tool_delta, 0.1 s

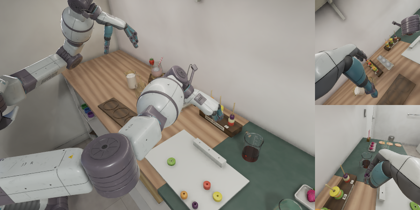R 185 605 686, 39 89 26, 55 0 -83, 3, tips 21 42 153, 24 75 155, 9 55 78. L -214 358 955, 0 100 0, -95 0 -32, 119, tips 22 14 152, 30 -130 154, 6 -130 154. Base. Camera 756, -7 60 80, 99 11 0

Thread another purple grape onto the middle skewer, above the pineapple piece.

R546472496500501500497t503526491i504475490m500500500 L500500500500500500500 B500500500
